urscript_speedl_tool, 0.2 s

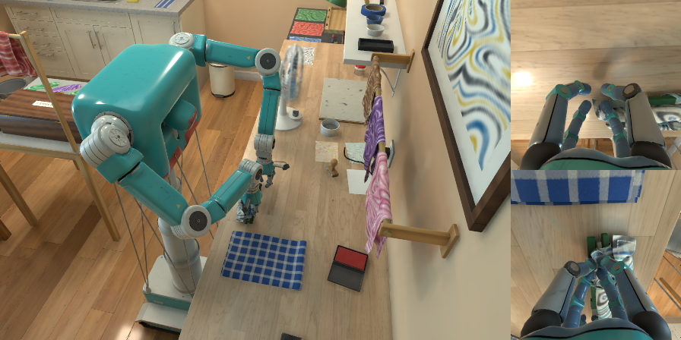R -22 1066 899, 0 100 0, -54 0 84, 1, tips 0 -7 124, 9 0 125, 0 8 124, -9 0 126. L 31 1077 1062, 0 100 0, 52 0 -85, 24, tips 0 19 123, 18 0 123, 0 -18 123, -17 0 123. Base. Camera 2011, 0 69 73, 100 1 0

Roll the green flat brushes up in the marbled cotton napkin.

speedl(in_tool([0.000, 0.000, 0.000, 0.00, 0.00, 0.00]), a=5) # right
rq_move(255) # right
set_thumb([0.000, 0.000, 0.000]) # right
set_index([0.000, 0.000, 0.000]) # right
set_middle([0.000, 0.000, 0.000]) # right
set_ring([0.000, 0.000, 0.000]) # right
speedl(in_tool([-0.043, 0.041, -0.009, 0.00, 0.00, 0.00]), a=5) # left
rq_move(176) # left
set_thumb([0.000, 0.030, 0.000]) # left
set_index([0.035, 0.000, 0.000]) # left
set_middle([0.000, -0.035, 0.000]) # left
set_ring([-0.050, 0.000, -0.002]) # left
set_base([0.000, 0.000, 0.00])
